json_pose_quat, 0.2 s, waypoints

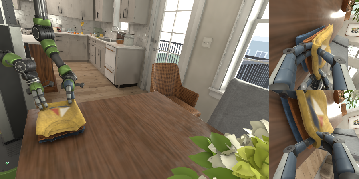R 485 69 63, 86 -1 -52, 49 -32 81, 0, tips 0 -5 140, 12 11 145, -12 12 145. L 514 185 63, 77 -30 -56, 48 -30 83, 1, tips 0 9 142, 12 -10 144, -12 -9 144. Base. Camera 1190 -77 465, -60 70 -39, 72 69 12
{"right": {"position": [0.485, 0.069, 0.063], "rotation": [0.293, 0.708, 0.506, 0.395], "gripper": 0.000, "thumb": [0.000, -0.005, 0.140], "index": [0.012, 0.011, 0.145], "middle": [-0.012, 0.012, 0.145]}, "left": {"position": [0.514, 0.185, 0.063], "rotation": [0.375, 0.753, 0.459, 0.284], "gripper": 0.001, "thumb": [0.000, 0.009, 0.142], "index": [0.012, -0.010, 0.144], "middle": [-0.012, -0.009, 0.144]}, "base": [0.000, 0.000, 0.000]}

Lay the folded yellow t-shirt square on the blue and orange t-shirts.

{"right": {"position": [0.487, 0.068, 0.065], "rotation": [0.293, 0.708, 0.507, 0.395], "thumb": [0.000, 0.000, 0.138], "index": [0.012, 0.003, 0.141], "middle": [-0.012, 0.003, 0.141]}, "left": {"position": [0.516, 0.185, 0.066], "gripper": 0.000, "thumb": [0.000, 0.000, 0.137], "index": [0.012, -0.003, 0.141], "middle": [-0.012, -0.003, 0.141]}}
